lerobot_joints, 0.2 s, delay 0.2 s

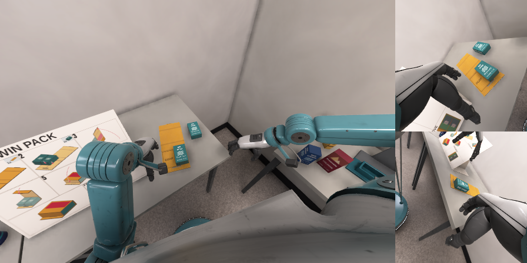R joints 31 90 -58 134 69 -30 -6, 319 -275 89, 0 0 -100, 60 80 1, 72, tips 15 3 124, 21 90 125, 4 90 125. L joints 17 -7 -33 136 -13 -116 13, 370 59 153, -6 1 -100, -98 20 6, 96, tips 15 12 123, 21 -106 124, 4 -106 125. Torso joints 322. Base. Head -18 52. Camera 134 -24 571, 59 -19 -79, -31 -95 0
{"right_j1.pos": 31.3, "right_j2.pos": 89.8, "right_j3.pos": -58.5, "right_j4.pos": 134.4, "right_j5.pos": 68.5, "right_j6.pos": -29.6, "right_j7.pos": -5.8, "right_grip.pos": 75, "right_thumb_x.pos": 15.5, "right_thumb_y.pos": 3.2, "right_thumb_z.pos": 124.5, "right_index_x.pos": 21.0, "right_index_y.pos": 89.9, "right_index_z.pos": 125.4, "right_middle_x.pos": 3.9, "right_middle_y.pos": 90.1, "right_middle_z.pos": 125.3, "left_j1.pos": 16.9, "left_j2.pos": -6.8, "left_j3.pos": -33.0, "left_j4.pos": 135.6, "left_j5.pos": -13.1, "left_j6.pos": -115.5, "left_j7.pos": 13.2, "left_grip.pos": 100, "left_thumb_x.pos": 15.2, "left_thumb_y.pos": 12.0, "left_thumb_z.pos": 123.1, "left_index_x.pos": 21.2, "left_index_y.pos": -105.7, "left_index_z.pos": 124.2, "left_middle_x.pos": 4.1, "left_middle_y.pos": -106.2, "left_middle_z.pos": 125.3, "t1.pos": 322.4, "forward.pos": 0.0, "left.pos": 0.0, "turn_left.pos": 0.0, "pan.pos": -18.1, "tilt.pos": 52.0}

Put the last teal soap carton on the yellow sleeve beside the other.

{"right_j1.pos": 31.4, "right_j2.pos": 89.6, "right_j3.pos": -58.4, "right_j4.pos": 134.4, "right_j5.pos": 68.5, "right_j6.pos": -29.9, "right_j7.pos": -5.7, "right_grip.pos": 75, "right_thumb_x.pos": 15.5, "right_thumb_y.pos": 2.8, "right_thumb_z.pos": 124.4, "right_index_x.pos": 21.0, "right_index_y.pos": 90.2, "right_index_z.pos": 125.4, "right_middle_x.pos": 3.9, "right_middle_y.pos": 90.3, "right_middle_z.pos": 125.3, "left_j1.pos": 16.8, "left_j2.pos": -6.7, "left_j3.pos": -32.9, "left_j4.pos": 135.7, "left_j5.pos": -13.0, "left_j6.pos": -115.4, "left_j7.pos": 13.2, "left_grip.pos": 100, "left_thumb_x.pos": 15.2, "left_thumb_y.pos": 12.0, "left_thumb_z.pos": 123.1, "left_index_x.pos": 21.2, "left_index_y.pos": -105.7, "left_index_z.pos": 124.2, "left_middle_x.pos": 4.1, "left_middle_y.pos": -106.2, "left_middle_z.pos": 125.3, "t1.pos": 322.4, "forward.pos": -23.3, "left.pos": -6.9, "turn_left.pos": -12.3, "pan.pos": -18.1, "tilt.pos": 52.0}
